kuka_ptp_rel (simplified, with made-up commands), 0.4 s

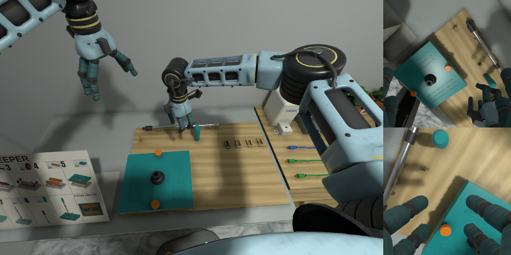R joints 95 23 -106 83 -84 76 40, 515 -80 204, 0 0 -100, -94 -33 0, 40, tips 19 -28 131, 19 28 131, -19 27 131, -19 -28 131. L joints 106 18 -88 62 -80 103 -4, 558 99 405, 0 0 -100, 64 -77 0, 112, tips 19 66 131, 19 -66 131, -19 -66 131, -19 66 131. Torso joints 792. Base. Camera 127 -19 685, 59 -16 -79, -26 -97 0

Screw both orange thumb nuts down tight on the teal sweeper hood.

R: PTP_REL {A1 -0.94, A2 -1.33, A3 1.40, A4 -0.57, A5 -0.65, A6 1.00, A7 -30.17}
R: GRIP(46.5)
R: SET_thumb({thumb_x 0.0, thumb_y -4.2, thumb_z 0.0})
R: SET_index({index_x 0.0, index_y 3.4, index_z 0.1})
R: SET_middle({middle_x 0.0, middle_y 4.4, middle_z 0.2})
R: SET_ring({ring_x 0.0, ring_y -4.3, ring_z 0.2})
L: PTP_REL {A1 1.22, A2 8.03, A3 0.80, A4 14.26, A5 2.62, A6 0.47, A7 22.89}
L: GRIP(91.7)
L: SET_thumb({thumb_x 0.0, thumb_y -12.0, thumb_z 0.0})
L: SET_index({index_x 0.0, index_y 12.0, index_z 0.0})
L: SET_middle({middle_x 0.0, middle_y 12.0, middle_z 0.0})
L: SET_ring({ring_x 0.0, ring_y -12.0, ring_z 0.0})
